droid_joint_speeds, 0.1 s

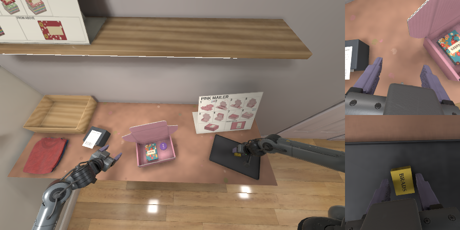R joints 28 81 -80 100 -33 -21 128, 286 -502 33, 12 -6 -99, -49 -87 0, 51. L joints -7 42 -8 116 -48 -40 34, 467 263 175, 58 -26 -77, -66 -71 -26, 76. Torso joints 741. Base. Camera 224 -18 877, 47 -13 -87, -27 -96 0

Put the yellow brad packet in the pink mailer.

[-0.04, -0.09, -0.02, -0.12, 0.08, 0.01, -0.05, 0.46, 0.00, 0.00, 0.00, 0.00, 0.00, 0.00, 0.00, 0.19, 0.000, 0.000, 0.000, 0.00]
